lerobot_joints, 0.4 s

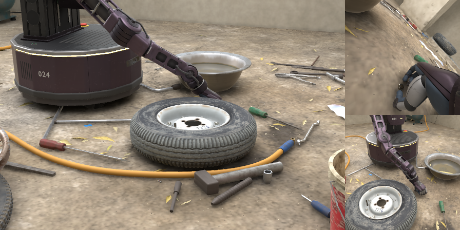R joints 51 12 -88 38 67 -20 4, 585 -51 -3, 0 0 -100, 87 50 0, 15, tips 14 20 90, 14 57 91, 6 37 62, -9 33 55, -18 32 50. Torso joints 7. Camera 1066 -1791 688, -32 88 -36, 94 34 0
{"j1.pos": 51.4, "j2.pos": 12.0, "j3.pos": -88.5, "j4.pos": 37.9, "j5.pos": 66.6, "j6.pos": -19.7, "j7.pos": 4.1, "grip.pos": 18, "thumb_x.pos": 14.0, "thumb_y.pos": 19.7, "thumb_z.pos": 90.4, "index_x.pos": 14.3, "index_y.pos": 57.3, "index_z.pos": 90.9, "middle_x.pos": 5.7, "middle_y.pos": 36.6, "middle_z.pos": 62.4, "ring_x.pos": -8.5, "ring_y.pos": 33.4, "ring_z.pos": 55.2, "little_x.pos": -18.2, "little_y.pos": 32.4, "little_z.pos": 50.2, "t1.pos": 6.8}

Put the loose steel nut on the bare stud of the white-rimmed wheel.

{"j1.pos": 51.1, "j2.pos": 12.2, "j3.pos": -88.5, "j4.pos": 37.9, "j5.pos": 66.8, "j6.pos": -19.4, "j7.pos": 3.8, "grip.pos": 7, "thumb_x.pos": 14.9, "thumb_y.pos": 25.7, "thumb_z.pos": 89.8, "index_x.pos": 15.3, "index_y.pos": 51.4, "index_z.pos": 91.4, "middle_x.pos": 5.7, "middle_y.pos": 36.6, "middle_z.pos": 62.5, "ring_x.pos": -8.6, "ring_y.pos": 33.4, "ring_z.pos": 55.1, "little_x.pos": -18.0, "little_y.pos": 32.3, "little_z.pos": 50.2, "t1.pos": 6.6}
